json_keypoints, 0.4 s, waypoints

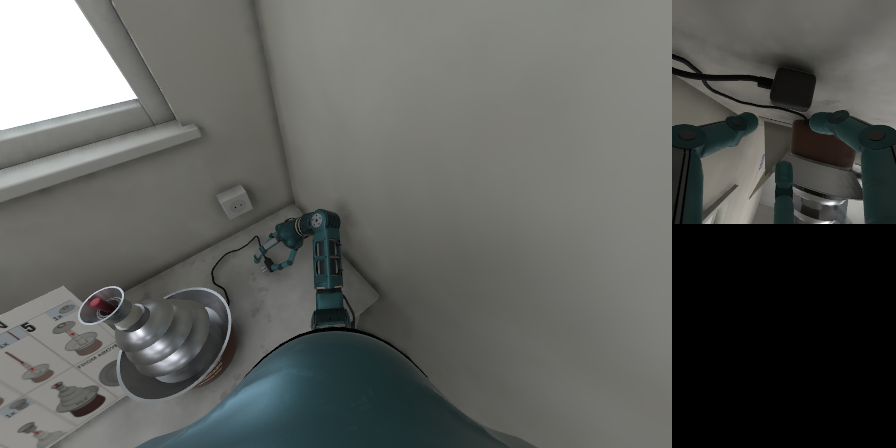R 465 219 70, -40 71 -57, -91 -36 19, 56, tips 0 -36 153, 31 18 153, -32 18 152. Base. Head 0 51. Camera 106 0 688, 63 0 -78, 0 -100 0
{"arm": {"points": [512.7, 132.9, 138.7, 499.4, 232.4, 62.7, 429.8, 204.9, 77.0], "thumb": [0.0, -36.4, 152.7], "index": [31.3, 18.1, 152.5], "middle": [-31.7, 18.3, 152.4]}, "base": [0.0, 0.0, 0.000], "head": [-0.001, 0.892]}

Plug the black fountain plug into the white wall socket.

{"arm": {"points": [512.1, 132.8, 113.0, 499.9, 232.7, 37.3, 430.0, 205.9, 51.7], "thumb": [0.0, -34.9, 152.7], "index": [30.0, 17.6, 152.6], "middle": [-30.8, 18.0, 152.5]}, "base": [-0.1, 0.0, 0.000]}
